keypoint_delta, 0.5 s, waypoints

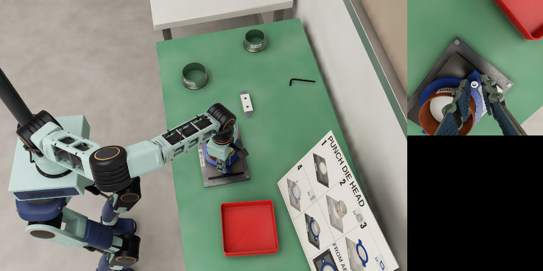R -40 1376 743, 0 100 1, -45 1 -89, 21. Base. Camera 1446, -7 85 53, 100 8 0

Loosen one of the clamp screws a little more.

R500501502517500471483500527 B500500500
